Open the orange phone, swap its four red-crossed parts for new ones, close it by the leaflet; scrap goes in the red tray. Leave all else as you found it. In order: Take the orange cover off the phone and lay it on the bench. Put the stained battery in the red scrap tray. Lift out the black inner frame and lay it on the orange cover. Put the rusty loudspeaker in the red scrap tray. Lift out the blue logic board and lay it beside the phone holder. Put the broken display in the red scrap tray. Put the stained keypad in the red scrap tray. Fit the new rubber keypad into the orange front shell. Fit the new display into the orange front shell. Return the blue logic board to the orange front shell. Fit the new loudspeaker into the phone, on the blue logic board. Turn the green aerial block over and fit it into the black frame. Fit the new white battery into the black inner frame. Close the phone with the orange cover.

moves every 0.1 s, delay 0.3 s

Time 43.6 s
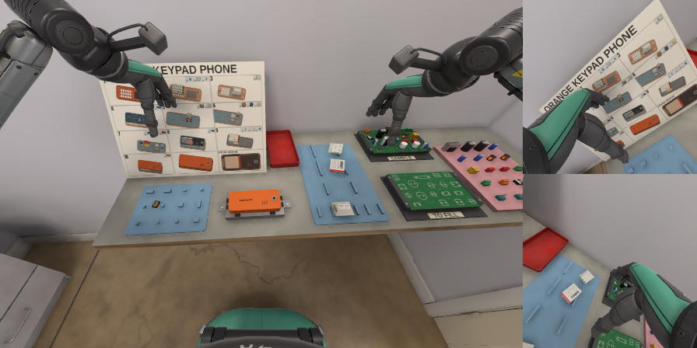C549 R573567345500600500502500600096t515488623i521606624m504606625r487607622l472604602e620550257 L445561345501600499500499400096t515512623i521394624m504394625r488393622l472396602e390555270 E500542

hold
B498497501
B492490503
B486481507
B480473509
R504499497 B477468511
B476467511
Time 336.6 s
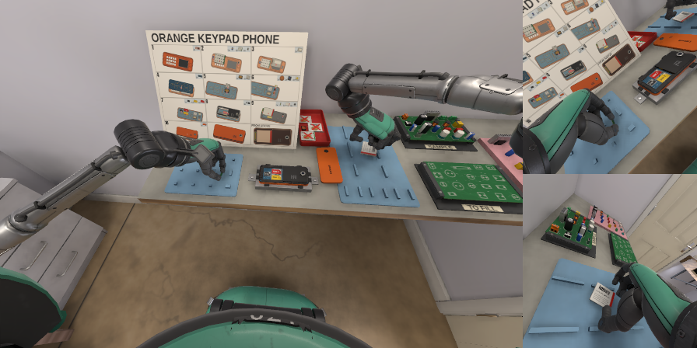C554 R581601350517598503590485458027t516518606i516577607m506543575r490540566l478539560e587530289 L473601324509600497469500405003t516466624i516440626m507456568r490458560l478459554e391573257 E505546

L505501499505498517500
L505501499505498517500
L505502498505498517500r500500501
L504502498504498517500
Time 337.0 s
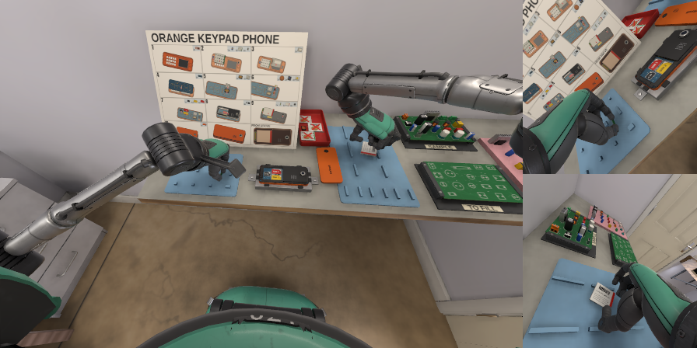C554 R581601350517598503590485458027t516518606i516577607m506543575r490540566l478539560e587530289 L473601324486599504472500404002t516466624i516441625m507456568r490458560l478459554e399577265 E505546

L503502499503498514500t499499501i500501501m499500507r500501506l501501505
hold
L500500500500500502500t499498501i500502501
Lt500497500i500504500m500500501
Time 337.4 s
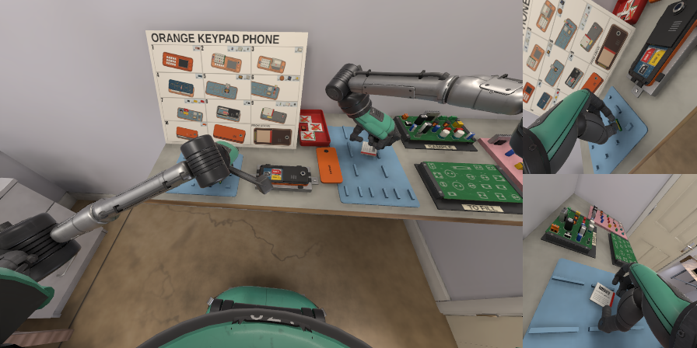C554 R581601350517598503590485458027t516518606i516577607m506543575r490540566l478539560e587530289 L474602323462592510474500403000t516462623i517445624m507456568r490459561l478460555e408580272 E505546

Lt500496500i500504500
L500497500499502499500t500498499i500502499
L500492500499506499500t500495498i501505498m500500498r500500498l500500499
L499488499498510498500t500494498i501506498m500500497r500500497l500500497
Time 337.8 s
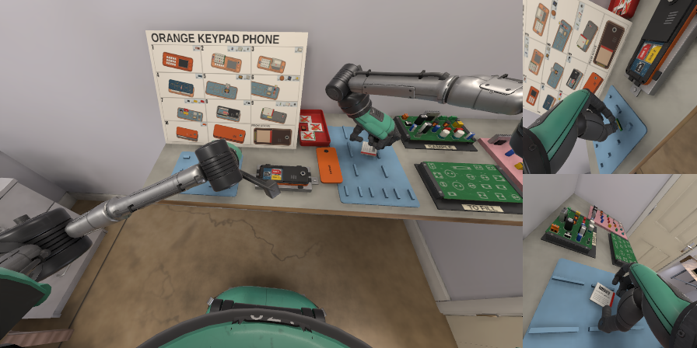C554 R581601350517598503590485458027t516518606i516577607m506543575r490540566l478539560e587530289 L474602324459590510475500403000t515460624i516447626m506456574r490459566l479461559e409580273 E505546

L498487499497513498500t501494499m500500497
L498490500496515498500i500502499m500500498
L497495500495515497500t500495499i500501500l501500500
L497498500495516497500t500496499i500499500m500500501r500500501l500500501
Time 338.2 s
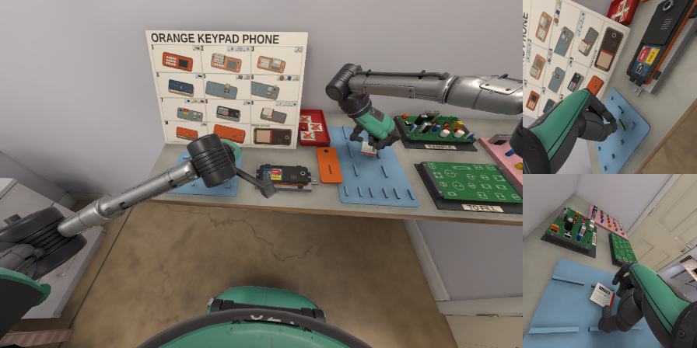C554 R581601350517598503590485458027t516518606i516577607m506543575r490540566l478539560e587530289 L474598324462592512464498407000t515461624i517450625m506456572r490459564l479460557e405577272 E505546

L498499500496517497500m500500502r500500502l500500502
L498499500496516497500t501494498i501502499r500500501l500500501
L497499500495516497500t500496499i501500500
L497499501496515497500t500497499i500499500m500500501r500500501l500500501
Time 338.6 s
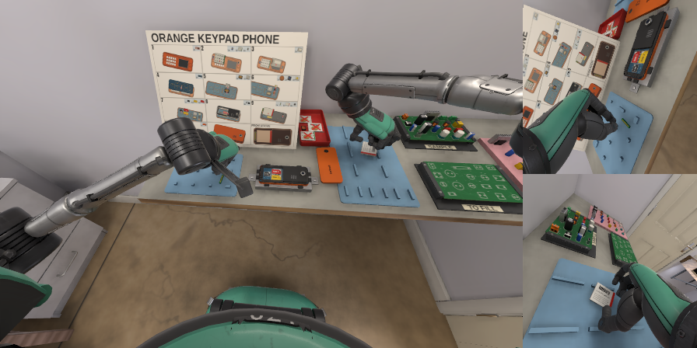C554 R581601350517598503590485458027t516518606i516577607m506543575r490540566l478539560e587530289 L473596324468594514443493418000t515461625i517449625m506457571r491460563l479461557e397573269 E505546

L498499501496513497500
L499499500497510498500m500500501
L499499501498507499500
L499500500499504499500
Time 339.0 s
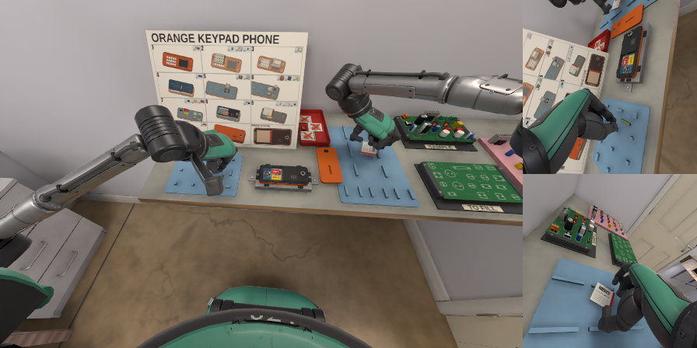C554 R581601350517598503590485458027t516518606i516577607m506543575r490540566l478539560e587530289 L473596324476596515426492434000t515461625i517450625m506457573r491460565l479461558e392568266 E505546

hold
hold
hold
hold
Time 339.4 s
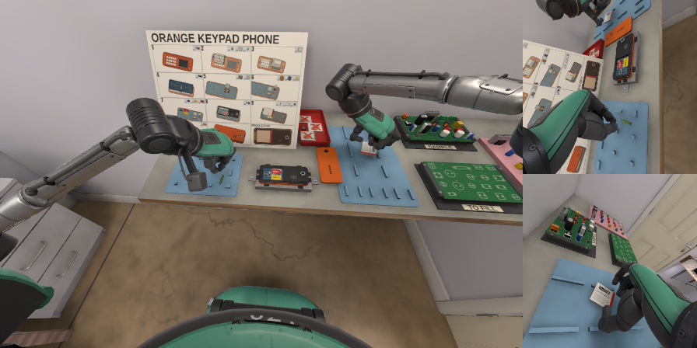C554 R581601350517598503590485458027t516518606i516577607m506543575r490540566l478539560e587530289 L472596324479597514420491441000t514461625i517450625m506457574r491460565l479461559e391567265 E505546

Lt500498499i499496501
Lt499510502i498482504
Lt500526503i498462503
Lt501543500i499452499
Lt502535498m500500501
Lt500528495r500500501
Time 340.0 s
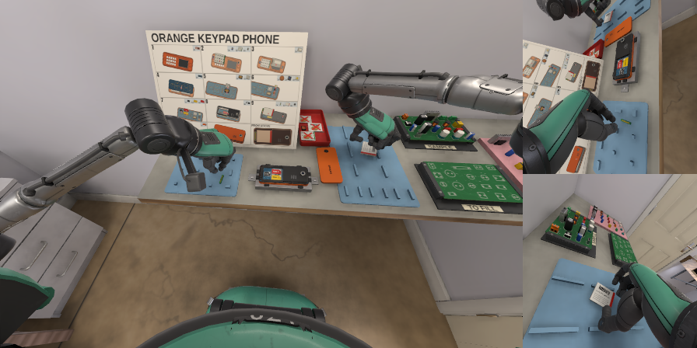C554 R581601350517598503590485458027t516518606i516577607m506543575r490540566l478539560e587530289 L472596324479597514420491441011t514471627i515434628m506456574r491460565l479461559e391567265 E505546

Lt500515496i500490497
Lt500508498
Li500496499
hold
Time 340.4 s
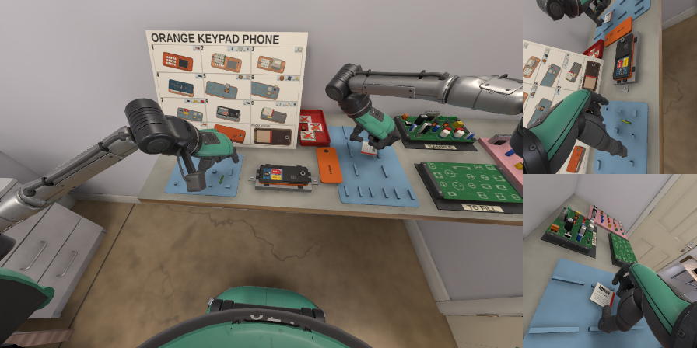C554 R581601350517598503590485458027t516518606i516577607m506543575r490540566l478539560e587530289 L472596324479597514420491441068t515510624i515397625m506457574r491460566l479461559e391567265 E505546

L500500500499504500500t500489502i500506502
L500502500497511498500t500488502i500511502
L499503500495517497500t500486501i500516501
L499503500495518497500t500490497i500512497
